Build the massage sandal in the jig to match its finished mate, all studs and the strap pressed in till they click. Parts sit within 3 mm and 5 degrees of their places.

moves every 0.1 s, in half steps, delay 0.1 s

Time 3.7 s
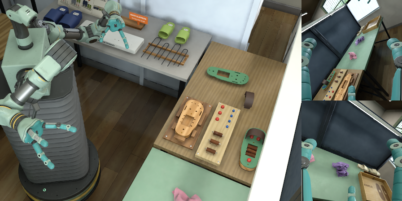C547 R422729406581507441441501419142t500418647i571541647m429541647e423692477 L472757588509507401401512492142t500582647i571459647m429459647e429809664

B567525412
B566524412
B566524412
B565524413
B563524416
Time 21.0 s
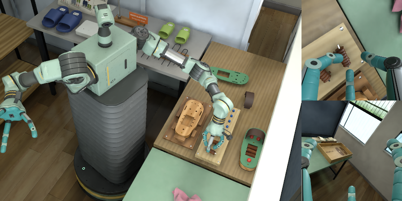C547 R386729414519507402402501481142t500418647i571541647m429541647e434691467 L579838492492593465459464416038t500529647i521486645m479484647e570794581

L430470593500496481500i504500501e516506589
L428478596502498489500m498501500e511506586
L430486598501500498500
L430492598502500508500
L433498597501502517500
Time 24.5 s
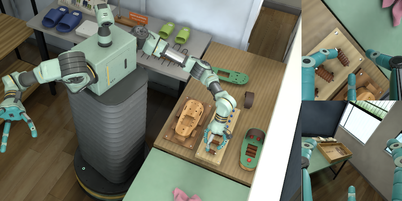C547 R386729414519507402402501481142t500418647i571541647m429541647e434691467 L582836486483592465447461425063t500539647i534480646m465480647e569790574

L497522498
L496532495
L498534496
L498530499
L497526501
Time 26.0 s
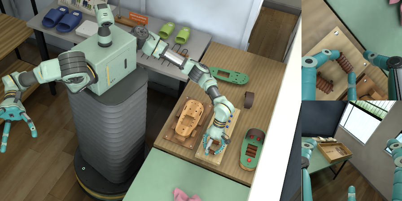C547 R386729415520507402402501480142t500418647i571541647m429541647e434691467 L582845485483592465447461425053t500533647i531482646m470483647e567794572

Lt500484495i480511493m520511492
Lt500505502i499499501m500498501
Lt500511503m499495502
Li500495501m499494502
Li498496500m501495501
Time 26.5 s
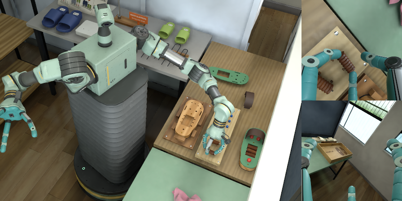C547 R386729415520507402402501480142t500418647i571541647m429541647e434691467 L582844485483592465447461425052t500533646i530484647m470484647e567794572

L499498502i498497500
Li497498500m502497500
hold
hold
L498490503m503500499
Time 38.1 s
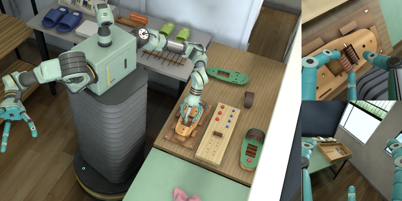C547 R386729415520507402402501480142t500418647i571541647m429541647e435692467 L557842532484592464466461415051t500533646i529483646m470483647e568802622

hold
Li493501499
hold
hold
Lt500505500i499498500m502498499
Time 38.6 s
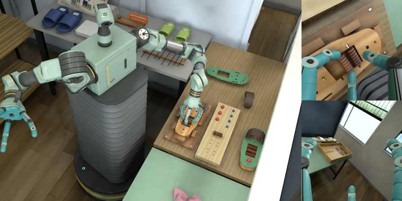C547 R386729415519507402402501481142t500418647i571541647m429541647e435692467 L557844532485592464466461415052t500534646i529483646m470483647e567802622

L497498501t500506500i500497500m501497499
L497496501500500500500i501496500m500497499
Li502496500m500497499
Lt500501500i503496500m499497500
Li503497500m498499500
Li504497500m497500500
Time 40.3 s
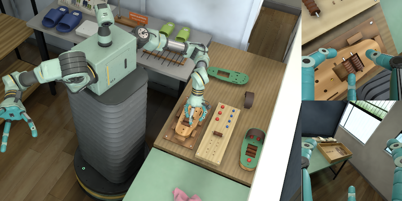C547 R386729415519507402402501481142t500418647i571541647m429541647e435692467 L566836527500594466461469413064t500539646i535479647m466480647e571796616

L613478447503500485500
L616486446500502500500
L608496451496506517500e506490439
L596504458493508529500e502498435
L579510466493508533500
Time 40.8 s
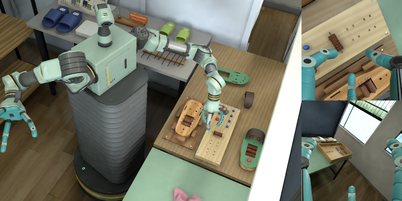C547 R386729415520507402402501480142t500418647i571541647m429541647e435691467 L590834516495594466460467414063t500539646i534480647m466480647e574791604

L561514475494508532500
L535510487
L516504494
L503500499499500502500
hold
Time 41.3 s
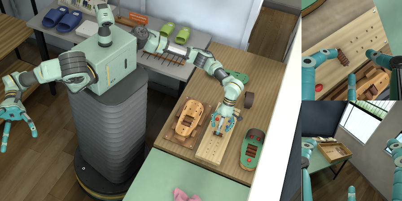C547 R386729415520507402402501480142t500418647i571541647m429541647e434691467 L596836513484592465462461416063t500539646i534480647m466480647e574791596

hold
L496516500
L495534497
L494548498
L496544500
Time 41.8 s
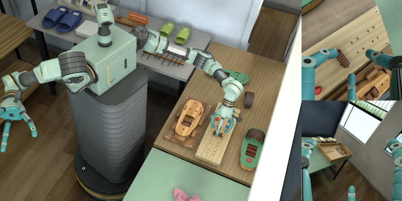C547 R386729415519507402402501481142t500418647i571541647m429541647e434691467 L596841512484592465462461416063t500539646i534480647m466480647e573793596

L497530501
L497514501
hold
hold
Lt500496500i496503500m504502500
Lt500495500i495503500m504503500
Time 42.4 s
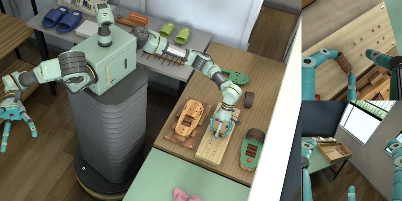C547 R386729415519507402402501480142t500418647i571541647m429541647e434691467 L595845512484592464462461416062t500539647i534480647m466480647e572795596

Lt500495500m504503500
Lt500497499i495503498m504503499
Lt500488497i484510494m516509495
Lt500480493i474515488m526514489
Li475513488m526513488
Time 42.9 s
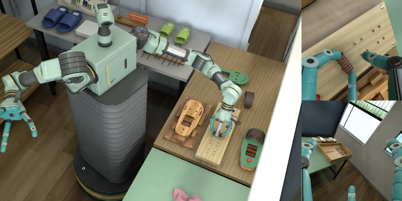C547 R386729415520507402402501480142t500418647i571541647m429541647e435691467 L596845512484592464462461416039t500524644i526489645m473488645e572795596

Lt500509503i503494502m498495502
Li505492503m497493502
Li506490503m496492502
Li504490502m497493501
Li501492501m499494501
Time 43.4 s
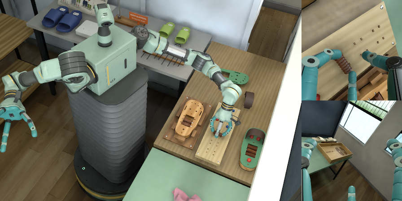C547 R386729415519507402402501481142t500418647i571541647m429541647e435691467 L595845512484592465462461416052t500533647i531483647m470483647e572795596

Lm501498500
hold
L498496503i499498500m502501500
L498488503i498498500
L494474506499498497500i498499500m502502500
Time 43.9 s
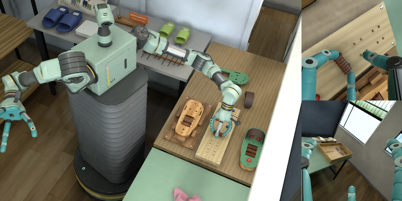C547 R386729415519507402402501481142t500418647i571541647m429541647e435691467 L595844512484592465462461416054t500533647i531480647m470481647e572795596

L480460513502498489500i498500500
L460450524503496481500i498503499
L439448539503496473500i499504499
L422452550504496472500
L413464558504496476500e498498565
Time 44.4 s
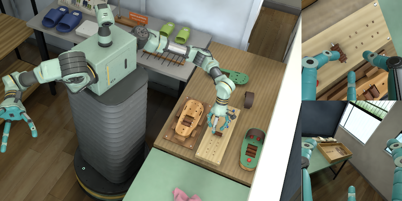C547 R386729415519507402402501480142t500418647i571541647m429541647e434691467 L588836517497594466460467414051t500533647i529482647m472483647e573792605

L409472560
L408482562502500497500
L409490563500502507500
L411500564498504518500
L415510562497504527500
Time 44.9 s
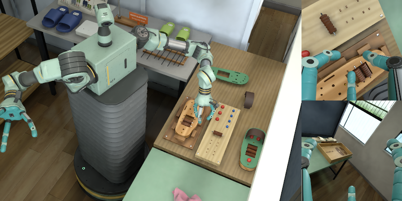C547 R386729415519507402402501480142t500418647i571541647m429541647e435691467 L570833529500594467459470414051t500533647i529483646m472483647e572793618

L428516553496504528500
L442522541497504527500
L464516527495504518500
L482510512498502511500
L492502505
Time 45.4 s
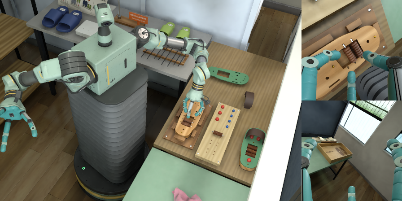C547 R386729415519507402402501480142t500418647i571541647m429541647e435691467 L559836537485592464462461416051t500533647i529483646m472483647e568796627

hold
hold
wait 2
L513488492501500491500t500504500i503498500m496498500
L526482481502498482500t500506500i505497500m494497500
L548476467505496470500t500506500
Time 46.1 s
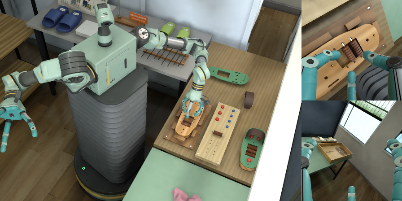C547 R386729415519507402402501480142t500418647i571541647m429541647e435691467 L560836536487593465461463416056t500536647i531482647m469482647e569796626

L562478456506494466500
L580482447505494467500
L591488440503496473500i501500500
L601494436500498488500e512492429
L603498436499500502500e509496427
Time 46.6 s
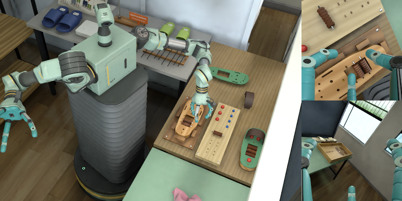C547 R386729415519507402402501481142t500418647i571541647m429541647e435691467 L577833526506594468458473413063t500540647i534480647m466480647e573791614

L597504439497504519500e505502427
L587510447495506530500
L572514456493506533500
L557518468495504530500
L535514480494502520500
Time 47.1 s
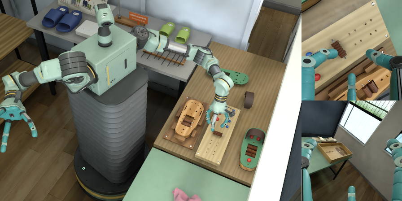C547 R386729415520507402402501480142t500418647i571541647m429541647e435691467 L593835515488593465461464416063t500540647i534480647m466480647e574791600

hold
hold
L499498502500500500500
hold
hold
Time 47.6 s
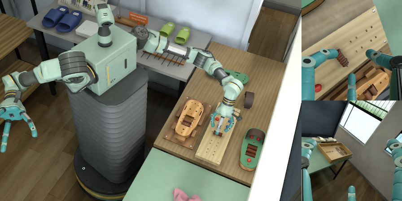C547 R386729415520507402402501480142t500418647i571541647m429541647e434691467 L595837513484592464462461416063t500540647i534480647m466480647e573791597

L499498502
L499504502
L497516501
L497528501500498500500
L497534501
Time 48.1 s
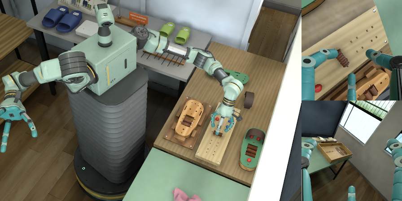C547 R386729415519507402402501481142t500418647i571541647m429541647e435691467 L595839513484592465462461416063t500540647i534480647m466480647e573792597

L499532502
L499530502
L499522502
L497512501
L497504501
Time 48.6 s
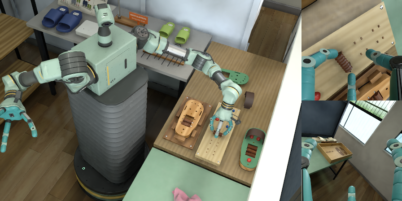C547 R386729415519507402402501480142t500418647i571541647m429541647e435691467 L596845513484592464463461416063t500540647i534480647m466480647e572795596

hold
hold
Lt500495500i496502500m505503499
hold
Lt500495500i496502500m505503500
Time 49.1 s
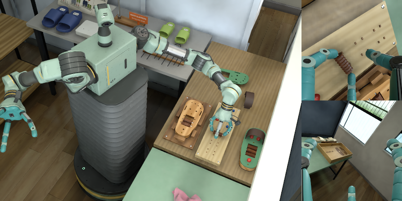C547 R386729415520507402402501480142t500418647i571541647m429541647e435691467 L595845513484592464463461416057t500536647i532482647m469482646e572795596

Lt500496500i496502500m504502500
Lt500493498i490506497m509505497
Lt500482493i477513490m523513490
Lt500474488i466519481m533519481
Lt500484493i472513486m528513486
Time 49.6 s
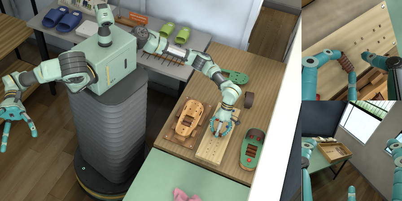C547 R386729415519507402402501480142t500418647i571541647m429541647e435691467 L595845513484592464463461416035t500518641i528491644m472491645e572795596

Lt500514506i499492502m500492502
Li500487504m500487504
Li502486504m499486504
Li501491502m499491502
Li500498500m500498500
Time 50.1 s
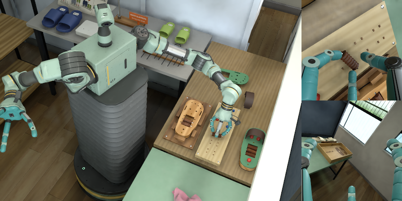C547 R386729415519507402402501481142t500418647i571541647m429541647e435691467 L595845513484592464463461416049t500531646i528481647m472482648e572795596

Li500502499m500502499
hold
hold
Li500501500m500501500
Lt500502500i501500500m499500500
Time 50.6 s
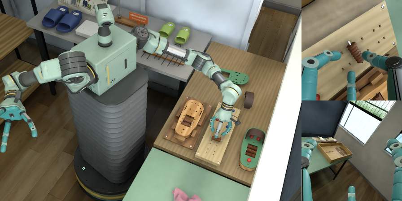C547 R386729415520507402402501480142t500418647i571541647m429541647e434691467 L595845513484592464463461416048t500531646i528483646m472483647e572795596

L499486502501498498500t500508500i506497500m494497500
L498470499
L493450488502496494500m495497500
L487438472501494491500
L483446460500494493500
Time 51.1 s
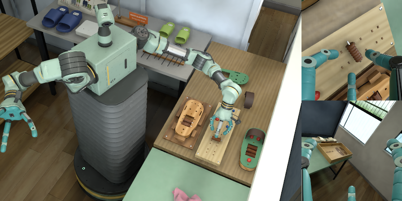C547 R386729415519507402402501481142t500418647i571541647m429541647e435691467 L595841512486593465463462415062t500539647i533480646m467481647e573792596

L482470455499496502500i501500500
L485490464497498508500
L492500478
hold
hold
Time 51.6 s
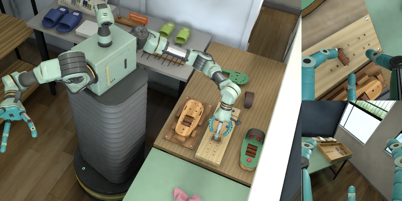C547 R386729414519507402402501481142t500418647i571541647m429541647e435691467 L593836504486592464466461414063t500539647i534480646m466480647e573791590

hold
L498498503
L498500503
L497512501
L497524501
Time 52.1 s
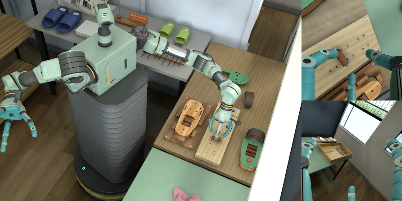C547 R386729415519507402402501481142t500418647i571541647m429541647e434691467 L593836504486592463466461415063t500539647i534480646m466480647e573791590

L496532500502500501500
L497534501
L497532501
L497528501
hold
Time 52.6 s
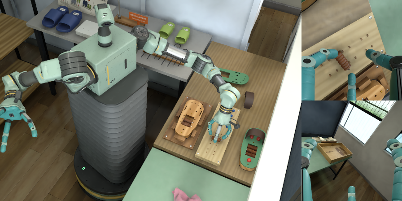C547 R386729415519507402402501480142t500418647i571541647m429541647e434691467 L592843504485592464466461414063t500539647i534480646m466480647e571794589

hold
L499500502
Lt500499500i499500500m501501500
Lt500495500i496502500m504503500
hold
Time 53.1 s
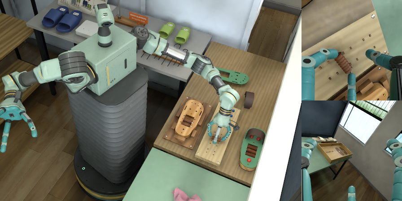C547 R386729415519507402402501480142t500418647i571541647m429541647e434691467 L592845504485592464466461414058t500537647i532481646m468482647e571795589

Lt500495500i496502500m504503500
Lt500496499i495503499m505503499
Lt500487496i483510494m518510494
Lt500479492i472516487m528515487
Lt500483493i476513489m524512488
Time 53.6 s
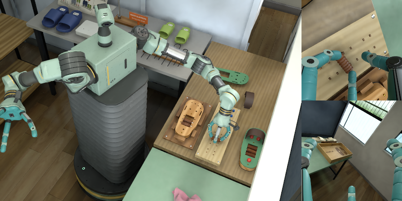C547 R386729415520507402402501480142t500418647i571541647m429541647e434691467 L592845504485592464466461414034t500519641i527491645m474491645e571795589

Lt500510504i502495502m497494502
Li503492502m495492502
Li504490503m495490503
Li503491502m497491502
Li501493501m500496500
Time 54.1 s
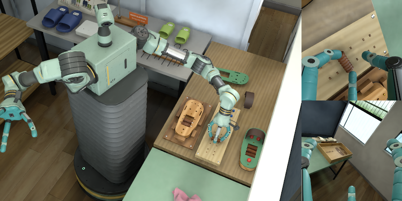C547 R386729415519507402402501481142t500418647i571541647m429541647e435691467 L592845504485592464466461414052t500532647i530483647m469483647e571795589

Li499497500m502500499
hold
Li498502499m503503499
Li497502499
Li497503499
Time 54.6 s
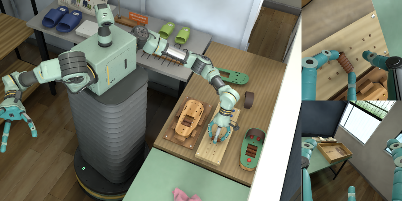C547 R386729415519507402402501480142t500418647i571541647m429541647e434691467 L592845504485592464466461414052t500533647i530481647m470483647e571795589

Lm503501500
Li497503499
Li496502499
Li496502499m503501499
Lm503501499
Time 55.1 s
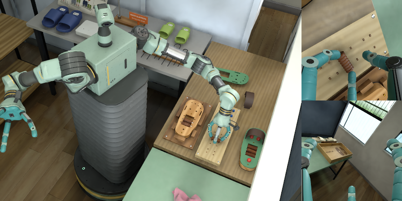C547 R386729415520507402402501480142t500418647i571541647m429541647e434691467 L592845504485592464466461414051t500533647i529483647m471484647e571795589

L499496502
L498486503
L493472507499500497500m503500500e502496504
L478458519500500488500i497501500
L463448535501498479500i500499500m500499500
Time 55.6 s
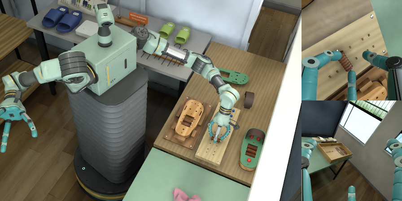C547 R386729415519507402402501481142t500418647i571541647m429541647e434691467 L592842505487592464465462414047t500533647i527484646m473484646e572794591

L443450556503498473500i502499500m498499500
L429454569503498473500
L420466577504498479500
L417474580503500488500
L417484580502502497500e495504571
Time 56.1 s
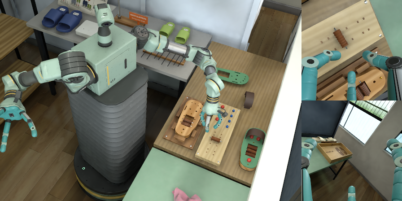C547 R385729415519507402402501481142t500418647i571541647m429541647e434691467 L577833519503594466461470413050t500533647i528483646m472483646e573792606

L419490581501504506500
L421500582499506516500
L425508580498508525500
L434518569496508528500
L448522555495508526500
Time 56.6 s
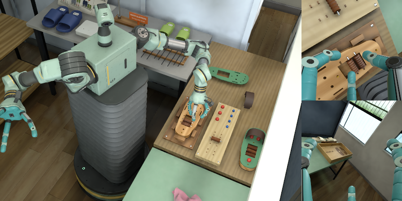C547 R386729415520507402402501480142t500418647i571541647m429541647e435691467 L563834533492594465461465415050t500533647i528483646m472483646e570795622

L468518534495506518500
L484510518
hold
hold
hold
